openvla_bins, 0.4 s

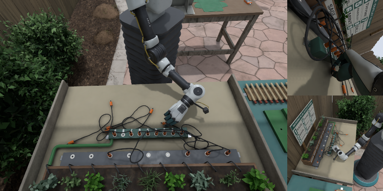R 125 149 787, -55 57 61, -43 43 -79, 2, tips 13 34 124, 16 59 125, 7 44 70, -10 41 62, -21 40 56. Base. Camera 758, -4 -56 -83

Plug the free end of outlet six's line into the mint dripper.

134 112 114 128 128 128 0 128 128 128 129 128 127 128 128 126 128 129 126 127 128 126 128 128 128
